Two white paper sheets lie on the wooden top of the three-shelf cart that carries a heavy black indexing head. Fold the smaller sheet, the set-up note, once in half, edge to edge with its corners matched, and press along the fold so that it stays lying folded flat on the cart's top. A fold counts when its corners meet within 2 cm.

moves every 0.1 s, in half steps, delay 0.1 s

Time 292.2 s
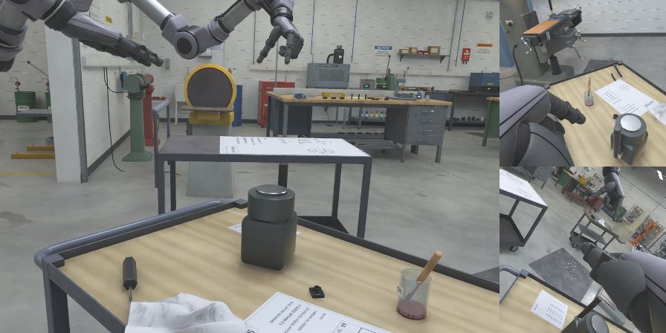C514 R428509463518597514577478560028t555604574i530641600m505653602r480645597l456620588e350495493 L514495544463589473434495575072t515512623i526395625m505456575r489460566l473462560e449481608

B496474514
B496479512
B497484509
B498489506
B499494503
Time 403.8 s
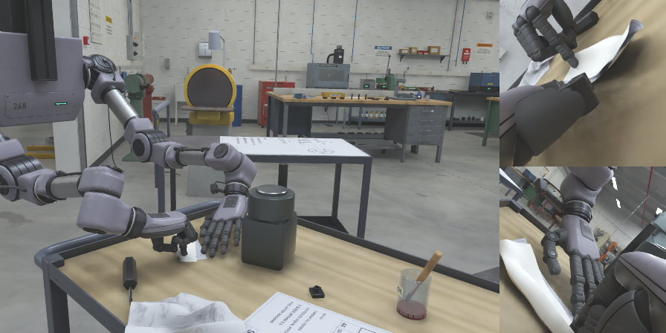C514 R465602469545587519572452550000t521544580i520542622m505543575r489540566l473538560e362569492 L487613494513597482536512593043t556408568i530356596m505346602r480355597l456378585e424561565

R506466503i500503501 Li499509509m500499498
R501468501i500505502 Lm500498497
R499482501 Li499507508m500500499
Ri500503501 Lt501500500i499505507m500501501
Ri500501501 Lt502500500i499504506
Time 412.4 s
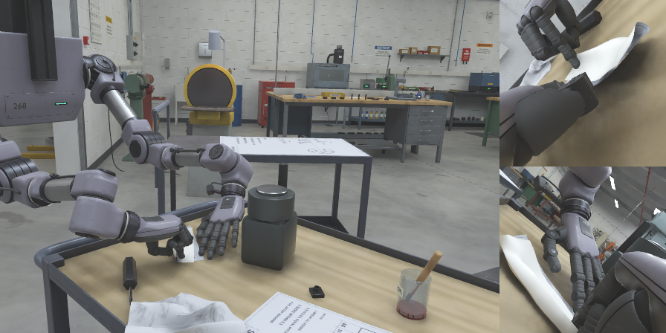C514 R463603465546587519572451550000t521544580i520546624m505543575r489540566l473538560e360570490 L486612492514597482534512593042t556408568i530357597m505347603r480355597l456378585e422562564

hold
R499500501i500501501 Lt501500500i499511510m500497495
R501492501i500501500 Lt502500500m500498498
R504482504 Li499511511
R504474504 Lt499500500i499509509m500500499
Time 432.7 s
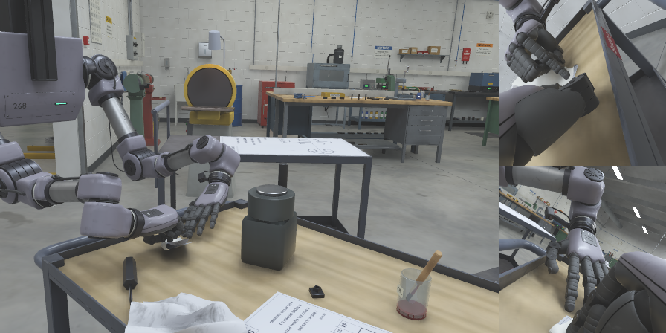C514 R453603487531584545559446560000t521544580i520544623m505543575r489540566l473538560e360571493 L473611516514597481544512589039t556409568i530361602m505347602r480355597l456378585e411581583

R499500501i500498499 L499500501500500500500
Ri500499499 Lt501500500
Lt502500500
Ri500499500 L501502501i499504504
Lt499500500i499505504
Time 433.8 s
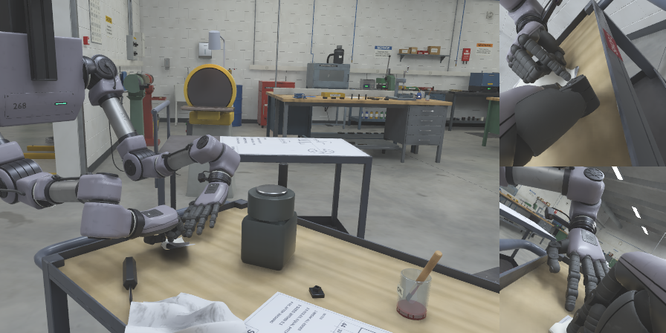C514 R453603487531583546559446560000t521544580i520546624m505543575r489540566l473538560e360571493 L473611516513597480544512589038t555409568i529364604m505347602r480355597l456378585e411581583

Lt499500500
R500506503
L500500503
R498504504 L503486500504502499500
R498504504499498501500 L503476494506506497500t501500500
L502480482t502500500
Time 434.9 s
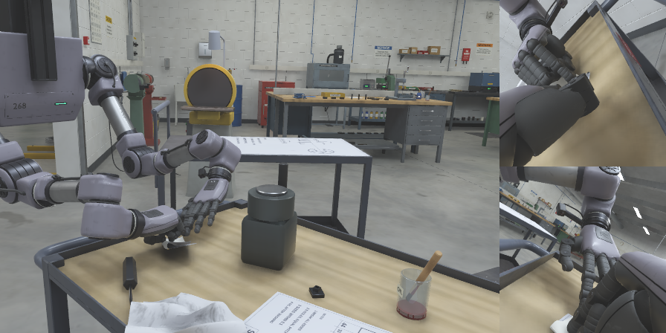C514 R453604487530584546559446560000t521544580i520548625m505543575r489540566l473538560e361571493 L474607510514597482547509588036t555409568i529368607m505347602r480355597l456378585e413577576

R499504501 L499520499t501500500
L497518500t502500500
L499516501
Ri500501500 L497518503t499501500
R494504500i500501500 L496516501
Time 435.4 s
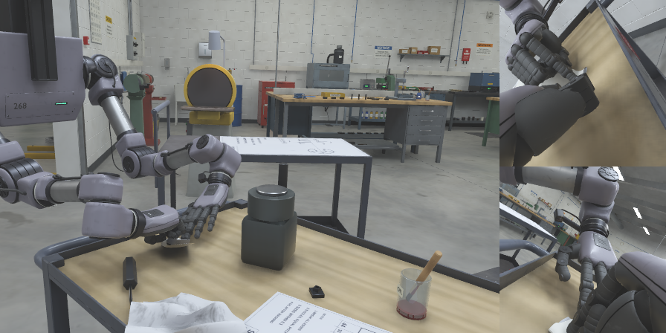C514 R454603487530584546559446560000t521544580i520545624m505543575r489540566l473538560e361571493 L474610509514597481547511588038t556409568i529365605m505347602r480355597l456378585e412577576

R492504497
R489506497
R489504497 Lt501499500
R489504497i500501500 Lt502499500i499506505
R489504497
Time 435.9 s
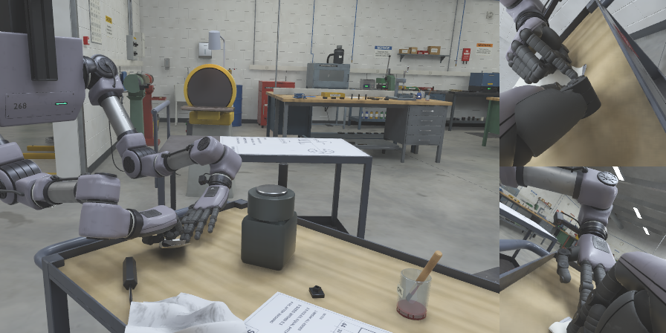C514 R452603486530584545559446560000t521544580i520546624m505543575r489540566l473538560e360572493 L474611509513597480547512587040t555409568i530362603m505347602r480355597l456378585e412577576

R489504497i500501500 Lt499500500
R489504497i500501500
hold
hold
Lt501500500
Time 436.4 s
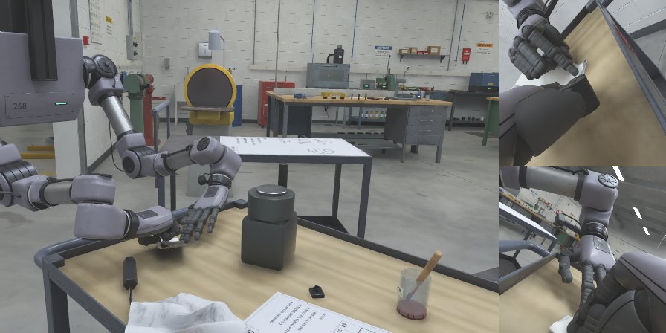C514 R450603485530584546559446560000t521544580i520547624m505543575r489540566l473538560e358573493 L474611509513597480547511587039t555409568i530363603m505347602r480355597l456378585e412577576

Ri500502500 L497506503t502500500
L499498501506504497500
L500490500506508497500t499500500
Ri500502500 L500488503503510497500
Ri500503500 L498486507503510497500
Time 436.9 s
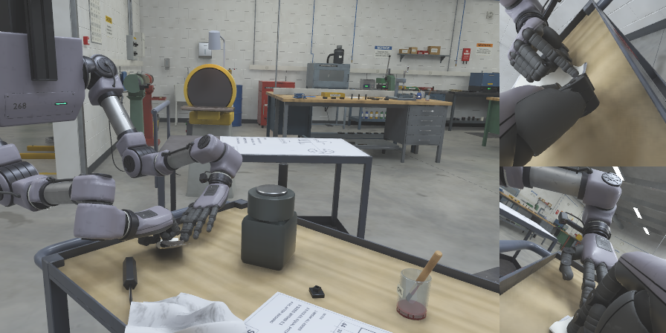C514 R450603485530584546559446560000t521544580i520547624m505543575r489540566l473538560e358573493 L474609508513597481550510586037t556409568i529366606m505347602r480355597l456378585e413576575

L494490514
Ri500504501 L490494518t501500500
L492498515t502500500
R499504501i500504501
Ri500505501 Lt499500500
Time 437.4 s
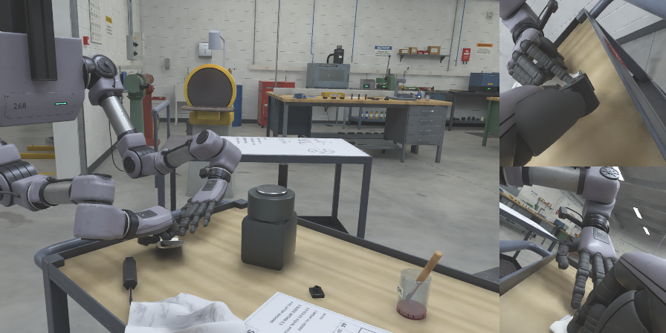C514 R450604486530584546559446560000t521544580i520547625m505543575r489540566l473538560e358573493 L472607512514597482553508584036t556409568i529368608m505347602r480355597l456378585e413577577

hold
Ri500505501 Li500498499
Ri500505501 Li501490491
Lt501500500i501489490
Ri500505501 Lt502500500i501492492
hold
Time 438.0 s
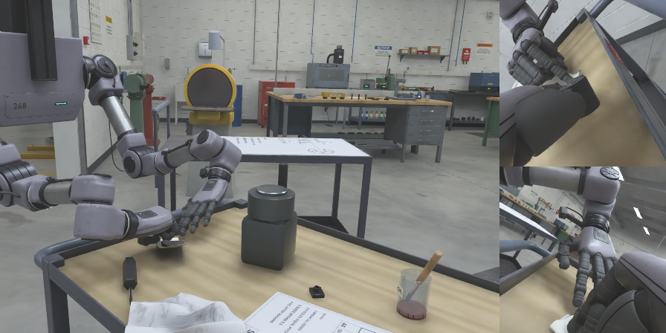C514 R450604485530584546559446560000t521544580i521549625m505543575r489540566l473538560e358573493 L472607512513597482553508584040t555409568i530360600m505347602r480355597l456378585e413577577

Ri500505501 Lt499500499
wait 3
Lt501500501
Lt502500501
hold
Lt499500500
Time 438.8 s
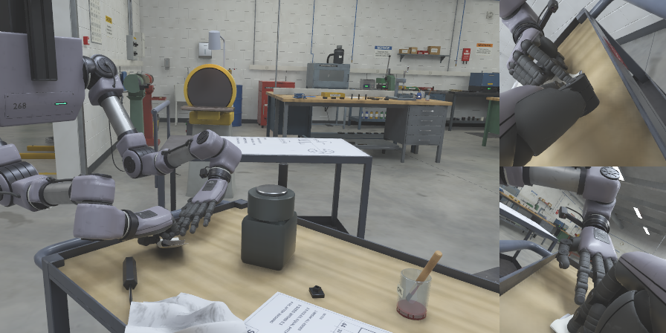C514 R450604485530584546559446560000t521544580i521550625m505543575r489540566l473538560e358573493 L472607512513597482553508584042t556409568i530357597m505347602r480355597l456378585e413577577

L499502499
L493506496496500498500
L489510491493502496500
L490516493494502497500t501500500
L495518494t502500500
L499518499
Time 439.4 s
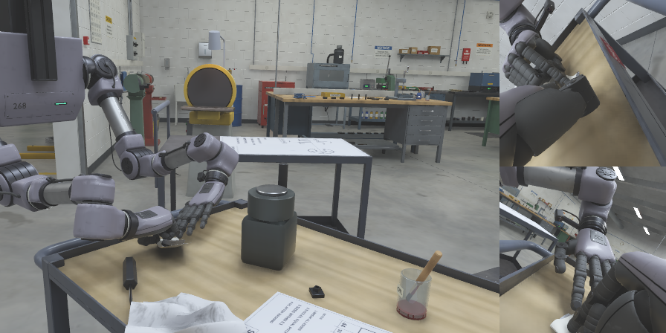C514 R450604485530584546559446560000t521544580i521550625m505543575r489540566l473538560e358573493 L471609510515596479554510583042t555408568i530357597m505347602r480355597l456378585e411579577

L500516500t499501500
L500512500
L499514501
L497512500
Lt501499500
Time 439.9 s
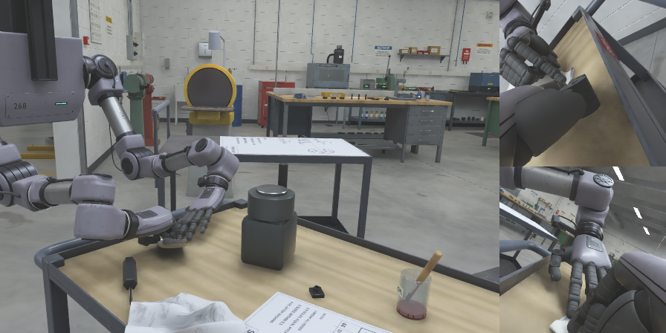C514 R450604486530584546559446560000t521544580i521549625m505543575r489540566l473538560e358573493 L471612510515596477554511583044t555409568i531354594m505346601r480355597l456378585e411579578

Lt502499500
hold
Lt499500500
R494502500
R490502498501502499500i501506501
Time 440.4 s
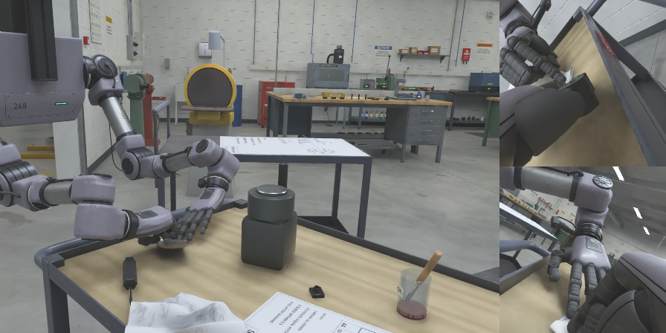C514 R450604485530584546559446561000t521544580i521549625m505543575r489540566l473538560e358573493 L471613510514596477554512583043t556409568i531354594m505346600r480355597l456378585e411579578

R487502495
R487502495 Lt501500500
R490500495 Lt502500500m500501502
R490500495i500502500 L500506503
R490502495i500501500 Lt499500500i499506507
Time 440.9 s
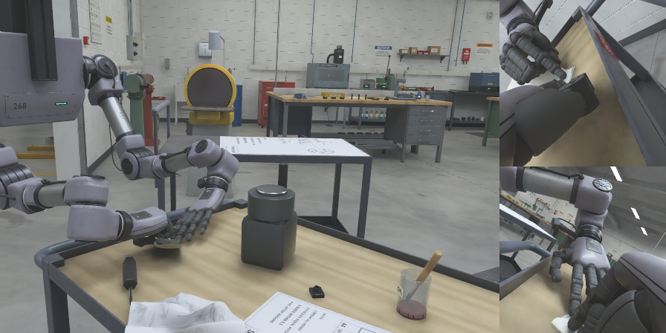C514 R448604484531583546559445560000t521544580i521552626m505543575r489540566l473538560e356575493 L471613510514596477554512583044t556409568i531353593m505345600r480355597l456378585e411579578

R493502498i500501500 Li499508509m500502503
Li499510511m500504504
R497502500i500501500 Li499512512m500504505
Ri500501500 Lt501500500i499512512m500505505
Lt502500500
L501510507506498497500i499510510
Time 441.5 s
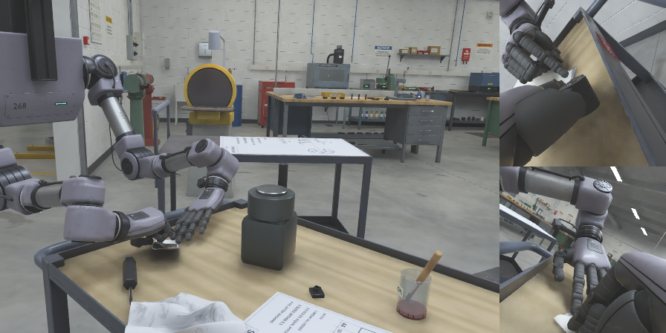C514 R446604484531583546559445560000t521544580i521551626m505543575r489540566l473538560e355575492 L470613509514596476554513583042t555409568i530356595m505347603r480355597l456378585e411579578

R499498501i500500499 Lt499500500i499509509m500502502
R498492504500498503500 L503510509509498495500i499507509m500501501
R501488507 L502508511510496493500i499506508m500500501
R510484510i500501500 Li499508509m500500501
R514488512i500502501 L500510506t501500500i499506507
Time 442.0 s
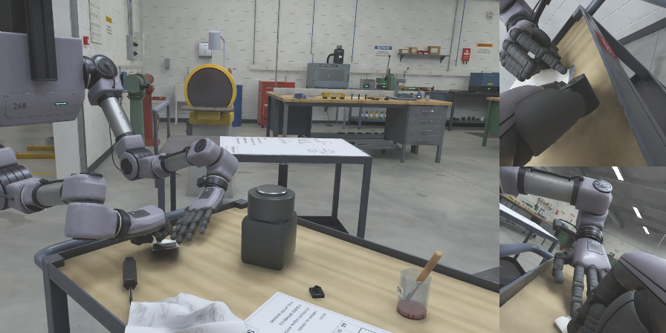C514 R447602484530584546559446560000t521544580i520548625m505543575r489540566l473538560e355575493 L471612510515596478553511584043t555409568i531354594m505346602r480355597l456378585e410579578

R518498510i500501501 Lt502500500i499504505m500500499
R514508509i500501500 Li499505506m500495493
R505512506i500499500 Lt499500500
R500514503i500499500 Li499505506m500495493
R499514501i500498500 Li499506508
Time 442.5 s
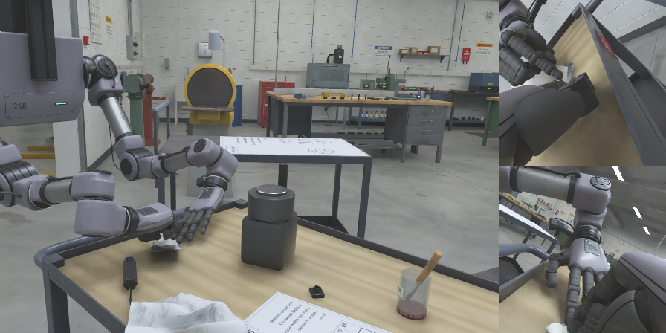C514 R450602487530584546559446560000t521544580i520548625m505543575r489540566l473538560e358573494 L471613510515596479553510584046t556409568i531353592m505343598r480355597l456378585e410579578

R500510500i500499500 L500502503i499508509m500501501
L499494501t501500500i499509511m500503504
L500486503t502500500i499507509m500502503
Rt500499500 L504482507i499508509m500499499
Ri500498499 L508482509t499501500i500502502
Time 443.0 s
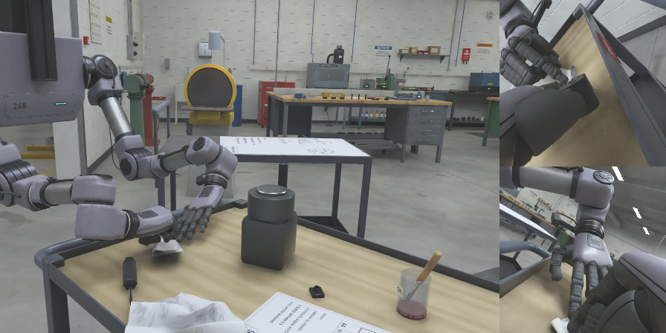C514 R450604486530584546559446560000t521545580i521549625m505543575r489540566l473538560e358573493 L471611510516597480553509584042t556409568i530357598m505345601r480355597l456378585e410579577

Ri500498499 L512486507i500498497m500501500
L511492506m500501501
Ri500501500 Li500497497m500502502
Ri500501500 Lt501499500
Lt502499500
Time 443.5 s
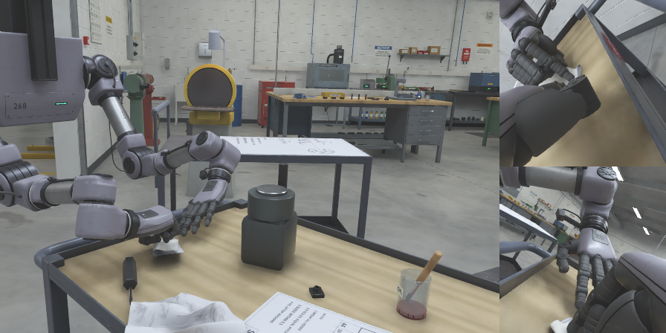C514 R450604487530583546559446560000t521544580i520546624m505543575r489540566l473538560e358573493 L473608512517597481553508584043t555409568i530357598m505345600r480355597l456378585e412578578

Li500500499m500501501
R500500500t500501500 Lt499500500i500499498
Li500500499
hold
hold
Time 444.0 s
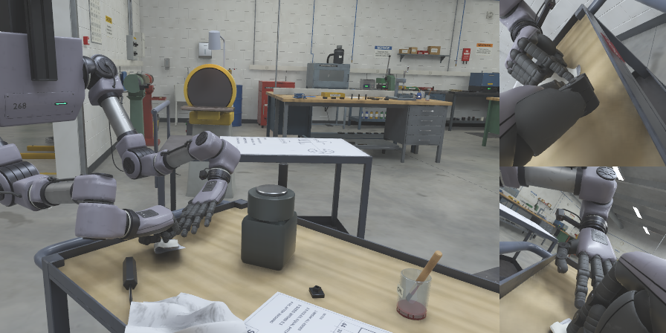C514 R450603486530584546559446560000t521544580i520546624m505543575r489540566l473538560e359573493 L473608512517597481553508584042t555409568i530356596m505347602r480355597l456378585e412578578

Lt501500500
R499502501 Lt502500500
R499504501i500502501 L499500499499502501500
R497508500500500497500 L500500497496502504500t499500500
Ri500503501
Ri500501500
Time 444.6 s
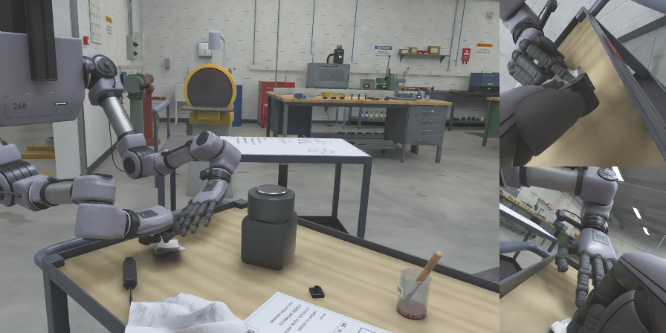C514 R450604486531583546558445560000t521544580i520547624m505543575r489540566l473538560e358573493 L473608512515597479554510584042t556409568i530357597m505347602r480355597l456378585e413578578

hold
Ri500501500 Lt501500500
Lt502500500
R499506501500502503500 L493502498499500499500
R500506503 L486506497499500496500t499500500
Ri500502500 L486510497
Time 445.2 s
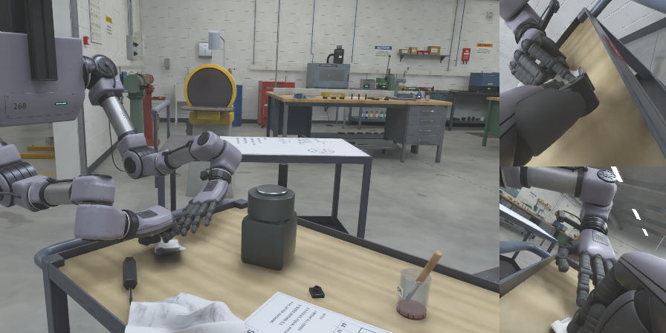C514 R450604486531583546559445560000t521544580i520547624m505543575r489540566l473538560e358573493 L473608512515596478554510584042t556409568i530357597m505347602r480355597l456378585e412578578

R499506501499500501500 L490512495
L496512496
Ri500503500 L500512497t501500500
L500512497t502500500
Ri500504501 L500512500
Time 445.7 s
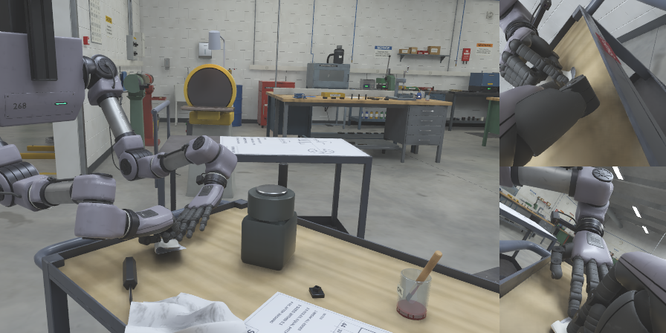C514 R450604486530584546559446560000t521544580i520546624m505543575r489540566l473538560e358573494 L471611510517596478554510584042t555409568i530357597m505347602r480355597l456378585e410579577

L500514500t499500500
Ri500505501 L501514501i500502503
R496506501i500506501 L499512501501500499500i499504506
Li499504506m500501502
R493506501i501506501 Lt501500500i499507509m500502503
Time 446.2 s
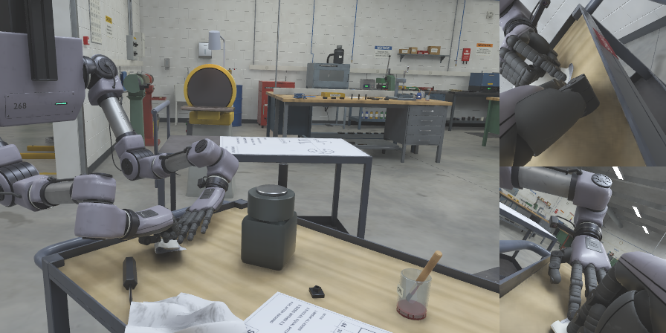C514 R450604486530584545559446560000t521544580i520547624m505543575r489540566l473538560e358573494 L471613510516596476554512583044t555408568i531354593m505346601r480355597l456378585e410579578

R490506501i501507501 Lt502500500i499508510m500503503
R489508500 Li499505506m500503503
R487508498 Lt499501500i500502502m500501500
R487506498i500505501
R489506500t500499500i500503500
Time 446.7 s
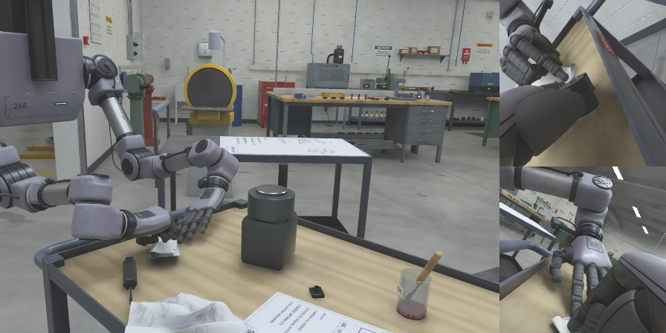C514 R449604486530584545559446560000t521545580i521551626m505543575r489540566l473538560e357574494 L471613510515596475554513583043t556409568i531354594m505347602r480355597l456378585e410579578

R492506500i500502500 Li499505506m500500501
R494506500i500501500 Lt501500500i499508509m500502504
Ri500500499 Lt502499501i499510512m500504505
Li499511512
Ri500499499 Lt499500500i499512512m500503503
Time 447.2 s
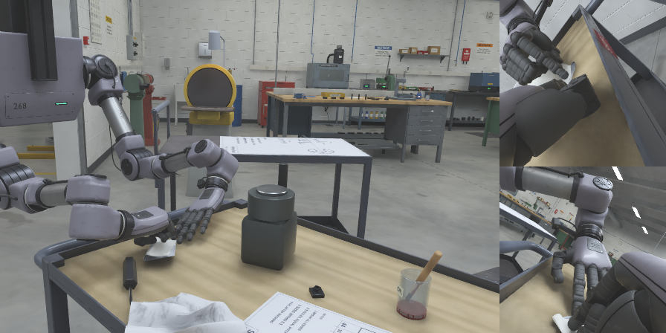C514 R448604486530584545559446560000t521544580i521553626m505543575r489540566l473538560e356575494 L471613510516596476554512583044t556409569i531354593m505346602r480355597l456378585e410580578

R496502501 L501508507507498496500i499511512m500502502
R498496504i500498499 L503508509509498495500i499512512m500501500
R498490504i500498499 Lm500500499
R500482503
R499468501i500501500 Lt502500501i500503503m500499499
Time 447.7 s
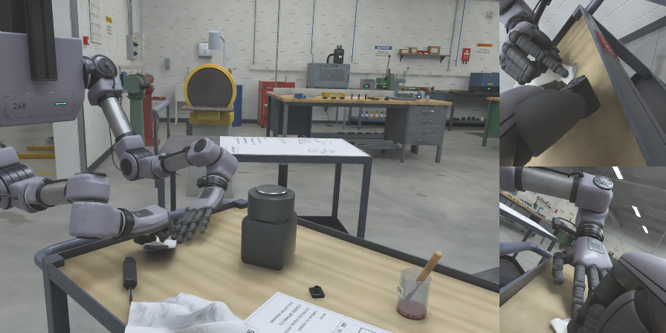C514 R448603486530584545560446560000t521544580i520547625m505543575r489540566l473538560e356575494 L471612510516596476554512583043t555409569i530355595m505348602r480355597l456378585e410579578

R499456499i500501500 Li500504504
R492452488500502500500i500501500 L500502506t499500500i499506506
R482450475499504499500t500501500i500501500 L496490504i499509510m500500501
R470462457497510497500i500501500 L498482504
R462478442494514497500i500501500 L503476503i500503505
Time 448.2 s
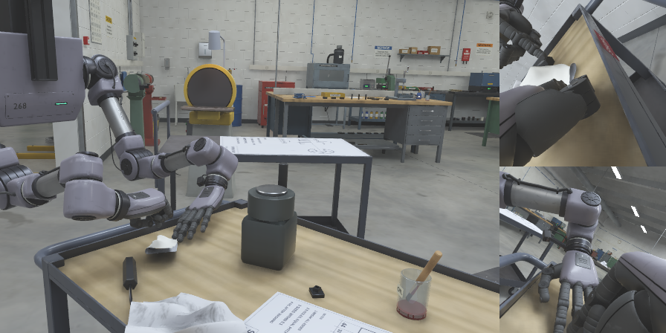C514 R446591483531584544560447559000t521543580i520545624m505543575r489540566l473538560e355575493 L471611511517596478554510584042t555409569i530357597m505346601r480355597l456378585e410580578

R462486439493514498500 L507466504t501500500i500498498
R466490444494514497500i500501500 L508452506503500500500t502500500i500496496
R473494454494512497500 L510440505i501496494
R479494463496508498500 L510430499503500503500t499500500
R483496470497506500500 L505434476504502504500i501495494
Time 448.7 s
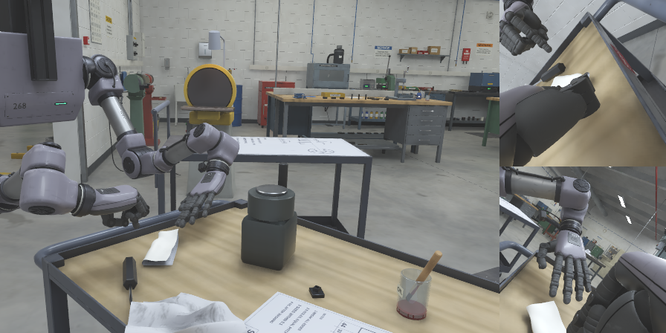C514 R437587468538585535566448554000t521544580i520545623m505543575r489540566l473538560e345579485 L472600512517596480554508584042t556409569i530359600m505346602r480355597l456378585e413577577

R489498480499504499500 L497456459504502504500i501496494
R495498491 L494482473i500497496
R497500500 Lt501500500
Lt502500500
L501500501
